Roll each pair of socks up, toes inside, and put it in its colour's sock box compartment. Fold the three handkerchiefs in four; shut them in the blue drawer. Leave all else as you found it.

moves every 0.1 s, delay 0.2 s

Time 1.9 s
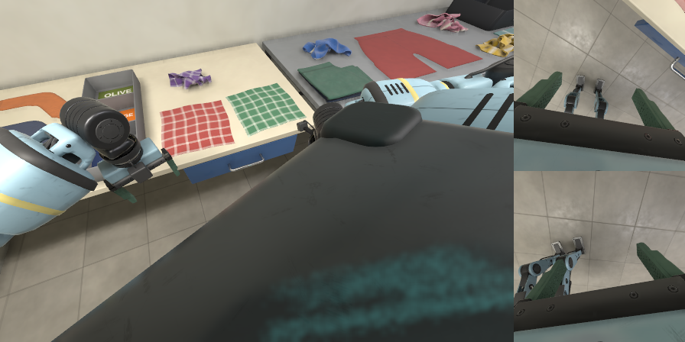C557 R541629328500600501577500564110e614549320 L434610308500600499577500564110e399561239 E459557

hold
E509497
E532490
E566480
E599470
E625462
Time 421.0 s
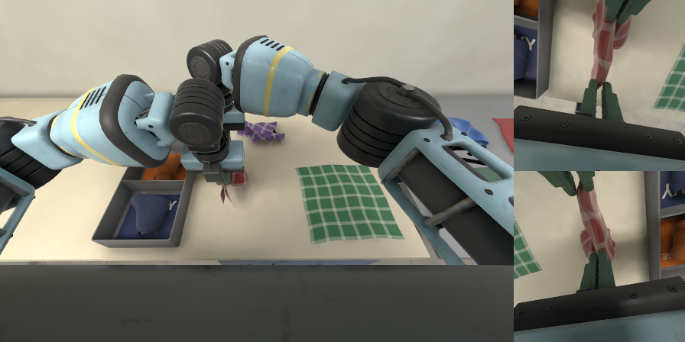C554 R480596335500599487400500500002e544545301 L480597310500599512600500500009e404556297 E500554

hold
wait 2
B499500500
B493504500
B480510501
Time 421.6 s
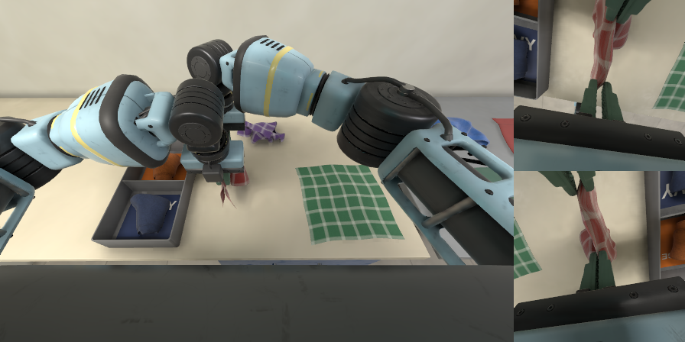C554 R480596335500599487400500500002e544545300 L480597310500599512600500500009e404556297 E500554

B467518502
R497497495501500500500 B456523503
B450526503
B448527503
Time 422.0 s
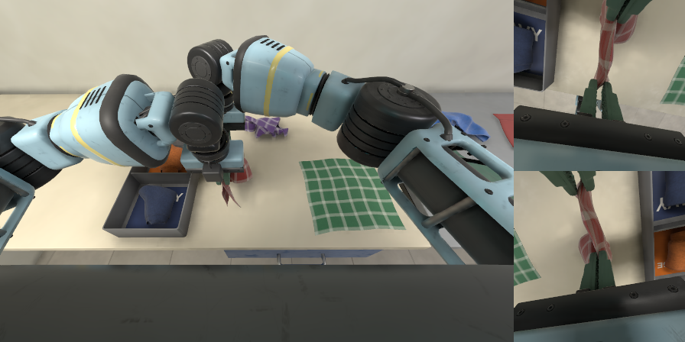C554 R480596335500599487400500500002e545545302 L480597310500599512600500500009e405556299 E500554

B453525503
B461520502
B473514502
B487507501
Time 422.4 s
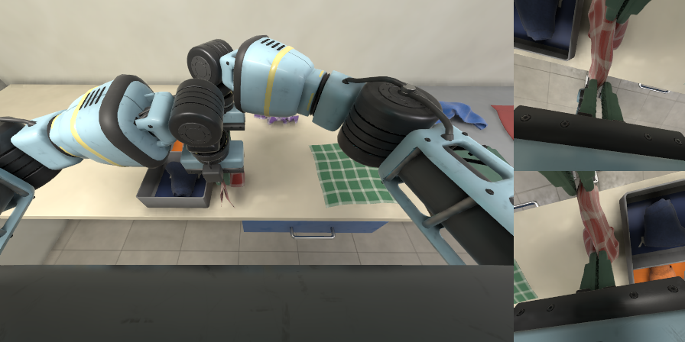C554 R480595336500599488400500501002e545545301 L480597310501599513600499500009e404556298 E500554

hold
hold
hold
hold
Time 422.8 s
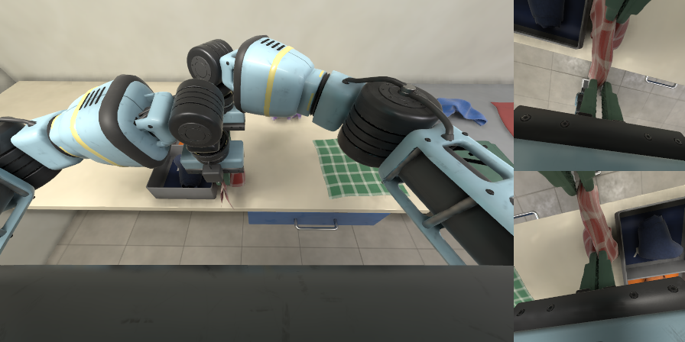C554 R480596335500599487400500501002e545545300 L480597310500599512600500500009e404556296 E500554

hold
hold
L500500501
hold
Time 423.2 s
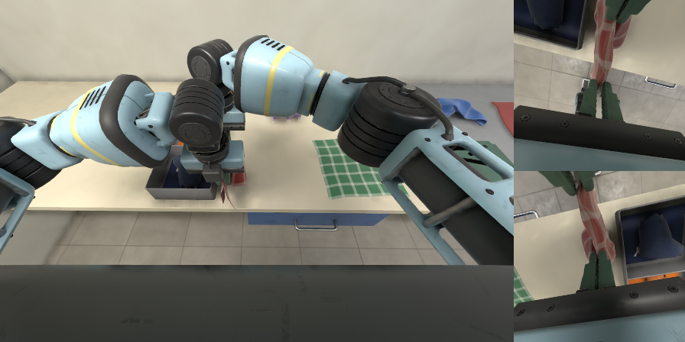C554 R480596335500599488400500501002e545545301 L480597310500599513600500500009e404556297 E500554

hold
hold
hold
hold
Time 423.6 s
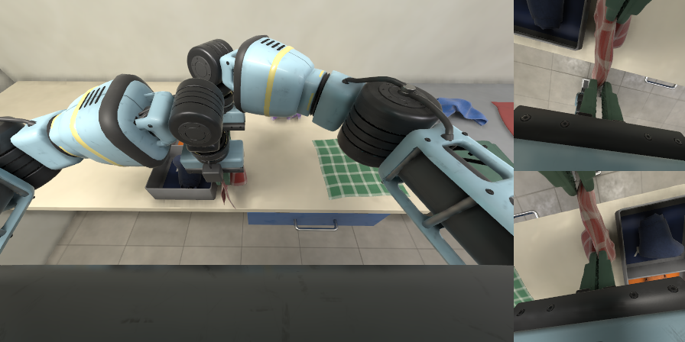C554 R480596335500599488400500501002e545545301 L480597310500599512600500500009e404556297 E500554

hold
hold
hold
hold
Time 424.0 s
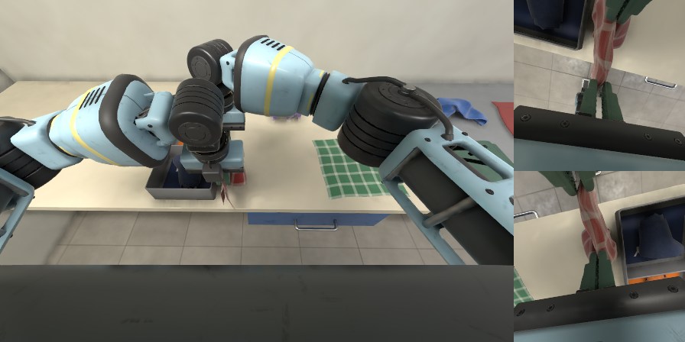C554 R480596335500599487400500501002e545545301 L480597310500599512600500500009e404556297 E500554

hold
hold
R500504500 L500504500
R500509500500500501500 L500508500500500501500
R501514500 L501513500
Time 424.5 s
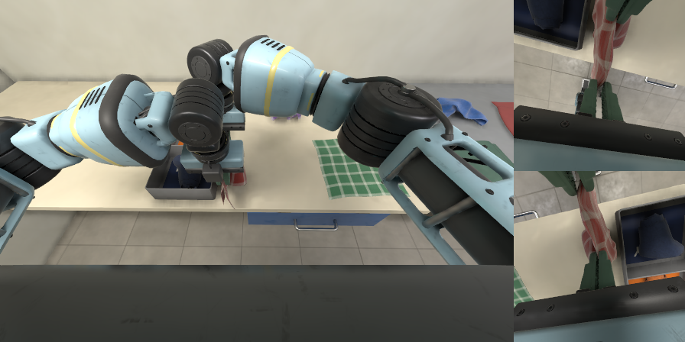C554 R480596335500599488400500501002e545545301 L480597310500599512600500500009e404556297 E500554

R503515500500501502500 L502516499500501502500
R504516499500501502500 L503517499500501502500
R504516499500500502500 L504516500500501502500
R505515499500500502500 L505514500500501502500
